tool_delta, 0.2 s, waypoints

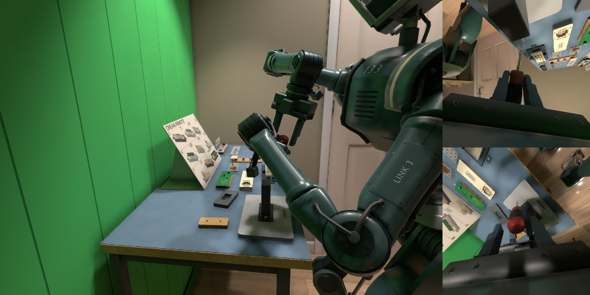R 177 151 682, -23 96 16, 68 28 -68, 53. L 159 224 691, 42 60 68, -70 -27 67, 26. Base. Camera 381, -1 25 97, 100 4 0

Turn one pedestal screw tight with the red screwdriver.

R500501529500500500500 L500500500500500500496 B500500500
